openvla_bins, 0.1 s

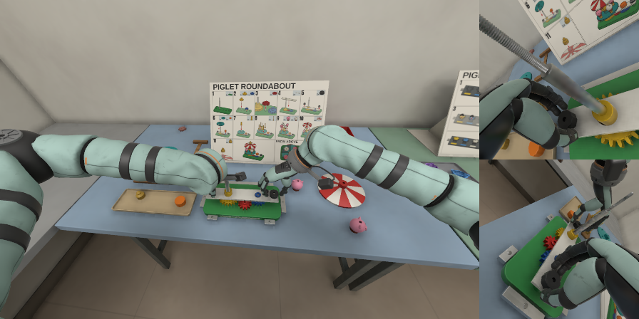R 101 97 501, 5 74 67, -99 -5 13, 31, tips 12 18 104, 20 61 105, 6 61 106. L -87 91 523, 5 74 67, 39 60 -70, 30, tips 13 -18 104, 20 -60 105, 6 -61 105. Base. Head 11 26. Camera 469, -5 -74 -67

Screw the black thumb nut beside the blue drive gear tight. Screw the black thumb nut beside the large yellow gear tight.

128 128 128 128 128 128 92 128 129 128 128 127 128 128 126 128 128 128 128 128 128 128 90 128 126 128 128 129 128 128 130 128 128 128 128 128 128
